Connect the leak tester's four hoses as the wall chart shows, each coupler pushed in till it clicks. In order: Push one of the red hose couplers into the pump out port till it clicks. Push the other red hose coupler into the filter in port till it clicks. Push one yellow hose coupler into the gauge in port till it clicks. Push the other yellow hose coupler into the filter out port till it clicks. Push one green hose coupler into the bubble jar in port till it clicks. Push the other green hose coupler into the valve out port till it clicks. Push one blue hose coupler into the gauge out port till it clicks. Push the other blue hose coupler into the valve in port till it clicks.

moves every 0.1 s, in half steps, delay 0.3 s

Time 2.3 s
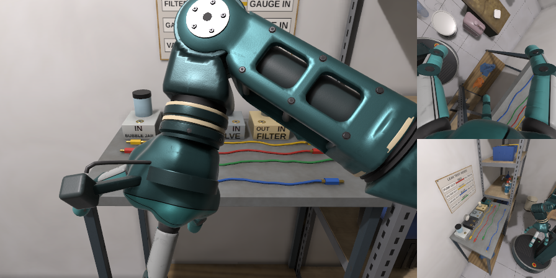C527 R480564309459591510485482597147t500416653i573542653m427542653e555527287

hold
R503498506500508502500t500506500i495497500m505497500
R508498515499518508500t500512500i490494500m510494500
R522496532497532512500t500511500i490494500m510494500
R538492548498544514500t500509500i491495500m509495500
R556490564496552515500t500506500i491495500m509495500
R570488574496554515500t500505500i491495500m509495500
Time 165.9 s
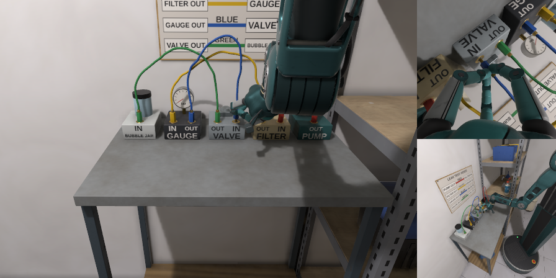C527 R522575445458554573457417537001t500501647i511507653m489506652e530525344

R500510500t500497501i487492491m513493492
R500504500t500488504i496498497m503498497
R500502500t500482506i503502500m497502500
R500500500i504502500m496503500
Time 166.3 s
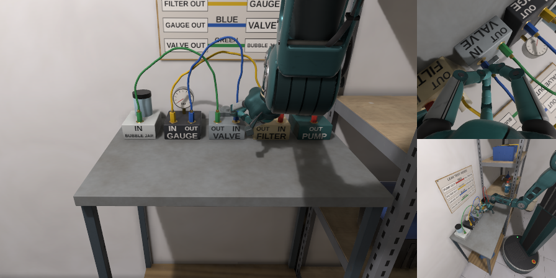C527 R522577445457554573458417536001t500501646i511507653m489506652e530525344

R500498500i504502501m495503501
R498494500498500498500m497502501
R496490502487502496500t500499500i501501500m499501500
R495484507475506493500
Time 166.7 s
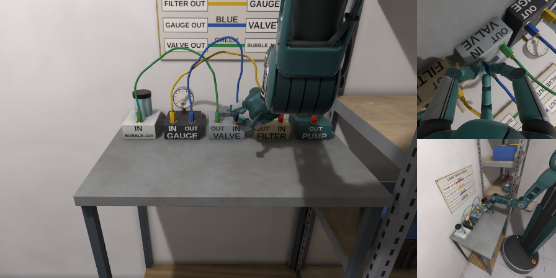C527 R522577445458554572457417537013t500485652i513508652m487508652e530525344

R493482509469508492500
R493484509467510492500
R493484509467510492500
R495484509469508490500
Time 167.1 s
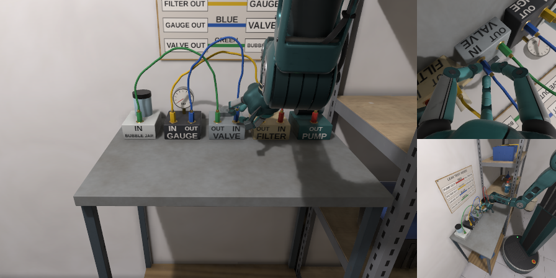C527 R522575445461562568456422545019t500482653i516509653m484509652e529523348

R495486509469508490500
R495490507469508492500
R495494505479506496500
R498498502
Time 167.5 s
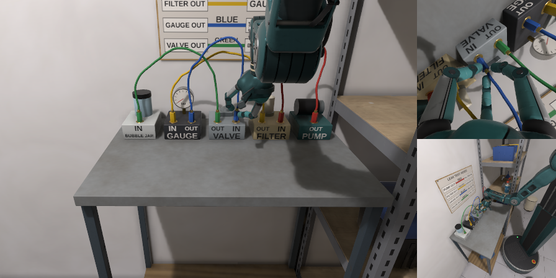C527 R521572446469579554456438565019t500482653i516509652m484509652e528517361

hold
Ri498499500m502499500
Ri496498500m504498500
R500500500
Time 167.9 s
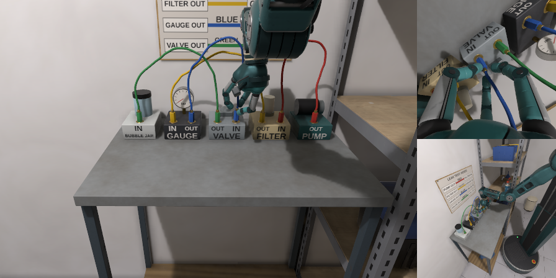C527 R520571447475587543457450575019t500482653i516509652m484509652e526511369

Ri496497500m504498500
Ri495497500m504498500
Rm504498500
Ri495497500m504498500
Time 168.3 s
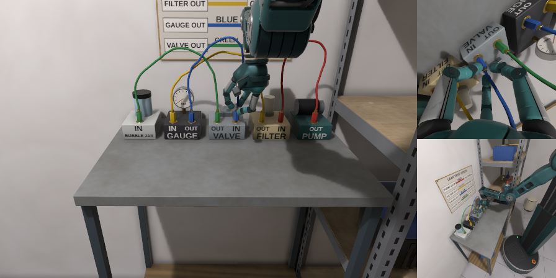C527 R520571447474587543457450575015t500482653i513508653m487508652e526511370

Ri495497500m504497500
Ri497498500m505497500
Ri499500499m505497499
Rt500502499i495497497m504497497
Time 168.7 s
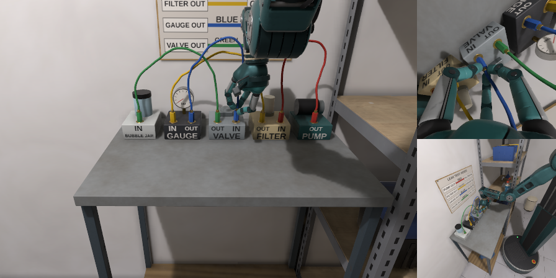C527 R520571447474587543457450575009t500482653i509505653m490506653e526511369

Rt500507497i489494494m509495494
hold
hold
hold
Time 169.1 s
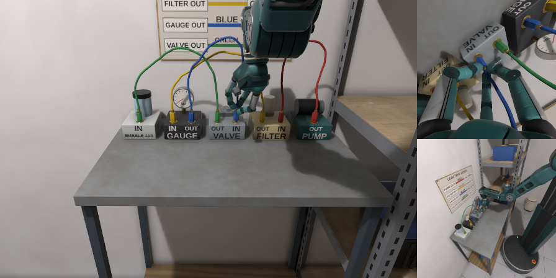C527 R520571447474587543457450575007t500483652i508505654m492504653e526511369

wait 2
R500504500
hold
R500508500
R500512498
R502516498
R502520498
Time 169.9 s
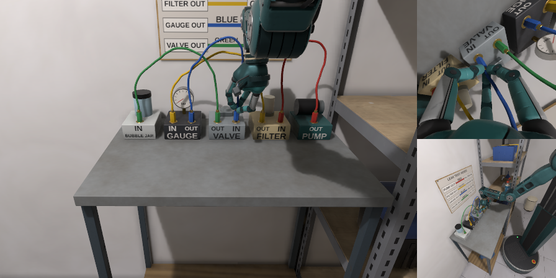C527 R520571447474587543457450575003t500487651i507504653m492504653e526511369

R500526498
R500530496498500498500
R500534496t500503500i488493494m510494495
R498536498t500503499i487493493m511493494
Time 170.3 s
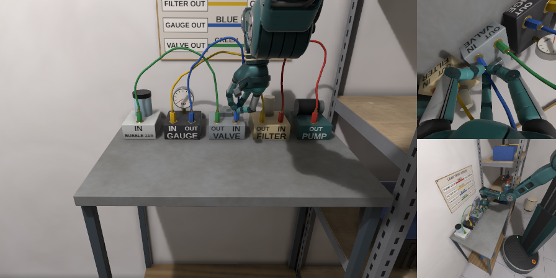C527 R520571447474586544457449574003t500487650i507504653m492505653e527511369

R498540498t500504499i486492492m513493493
R498540500t500503499i484491490m515491491
Rt500502501i482490489m517490490
hold
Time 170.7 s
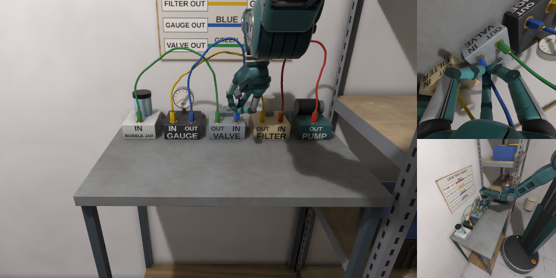C527 R521572446475586544456449574004t500489649i508505654m491505653e527511369

hold
R495522505
R493516505
R493518507
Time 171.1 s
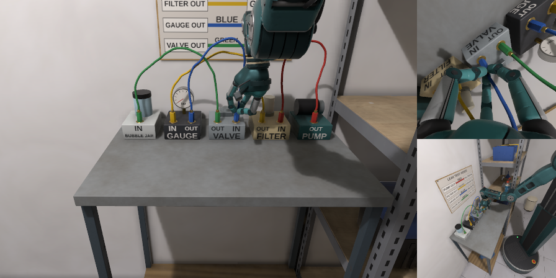C527 R521573446474586544456449574003t500492647i509505654m490506654e527511369

R493522507
R495526505
R495530505
R497526504
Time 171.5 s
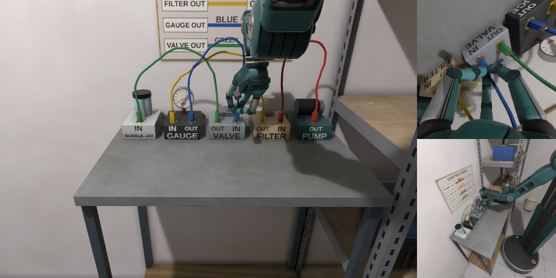C527 R521573446475587543456450575003t500492648i509505654m490506654e526511369

R497528504
R497530504
R497530504
hold
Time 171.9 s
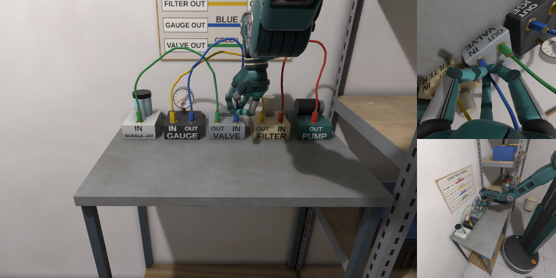C527 R520574446475586544456450574003t500493647i509505654m490506654e526510370

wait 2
R498514502t500499501i484491489m515491490
R498500502t500494503i494497494m506497494
R500492502t500488505i506503498m495503498
R500488500t500486505i510506499m491505499
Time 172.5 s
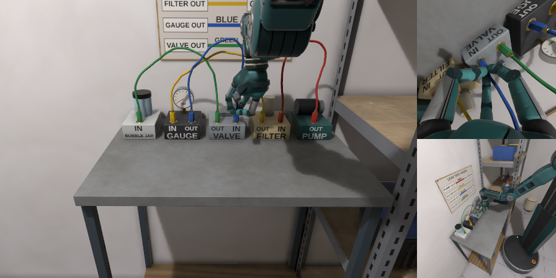C527 R520574446475586544456449574003t500493647i509505654m489506654e526510370

R501488496t500485505i511506499m490506500
R503492494t500493501i508504500m494504500
R505494493506500503500t500498500i503502500m498501500
R509496489511500507500t500501500
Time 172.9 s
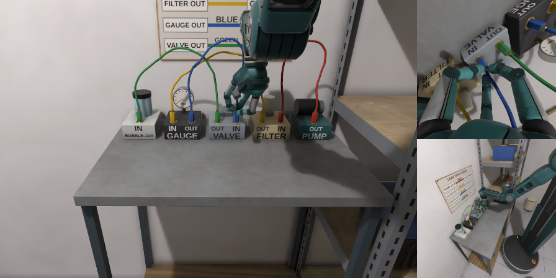C527 R520573447475587542456451575015t500483651i513507652m486508652e526511369

R515494476518500512500
R522490463524500515500t500501500
R520482451522500513500
R517474441517500510500t500497500i502501500m497502500
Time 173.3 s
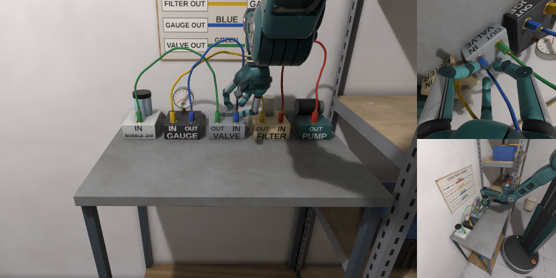C527 R521571445473585546457447573029t500477652i520511652m481511652e527514365

R507470427520500512500t500491500i507504500m492504500
R499470413526500515500t500486500i512507500m488507500
R494466406530500516500t500485500i513508500m487508500
R491464408530500518500
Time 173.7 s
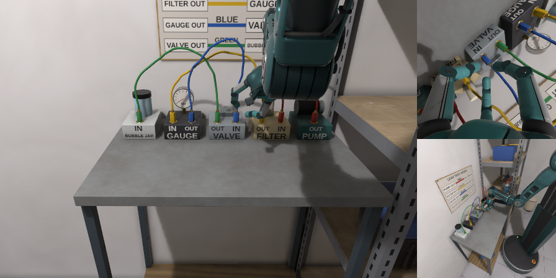C527 R525567436466574558463433564029t500477653i520512652m480511652e530523349

R493470424524500513500
R500480448515500508500t500499500
R501492476
hold
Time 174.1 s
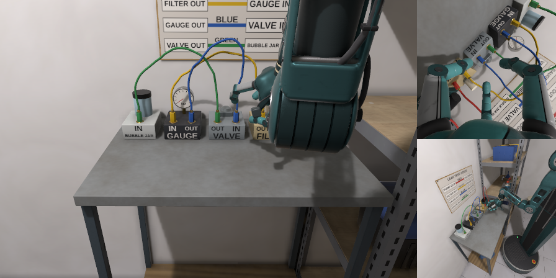C527 R524559417458557571471418549060t500461653i533519652m467519652e528530323

hold
R500500502
hold
hold
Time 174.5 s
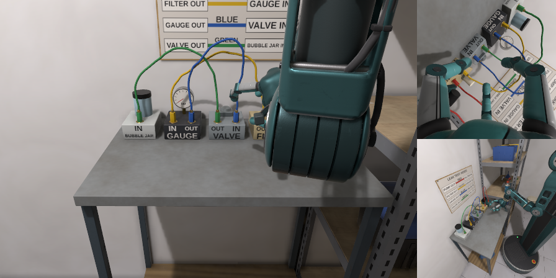C527 R524556410457550575474414543064t500460653i535520652m465520652e526530314

hold
hold
hold
hold
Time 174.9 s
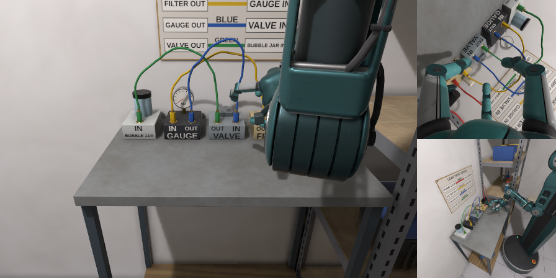C527 R524556410456550575474414543064t500460653i535520652m465520652e526530315

hold
hold
hold
hold
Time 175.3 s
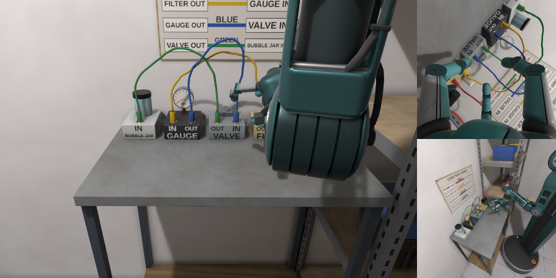C527 R524556411457550575474414543064t500460653i535520652m465520652e526530315

hold
hold
hold
hold
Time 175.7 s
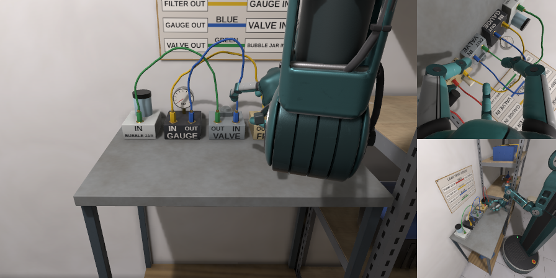C527 R524556411457550575474414543064t500460653i535520652m465520652e526530315

done
